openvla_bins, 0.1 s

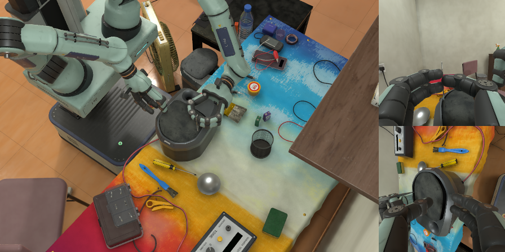R -117 -68 1692, 49 65 59, -68 -14 72, 40, tips 0 -32 177, 15 31 178, -15 30 178. L 29 -15 1618, -55 72 -42, -83 -47 29, 0, tips 0 11 158, 15 -7 160, -15 -7 160. Camera 2341, -4 -46 -89

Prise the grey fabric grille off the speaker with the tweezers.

128 128 128 128 128 128 67 128 128 128 128 128 128 128 128 128 128 127 127 128 128 128 0 128 128 128 128 128 128 128 128 128
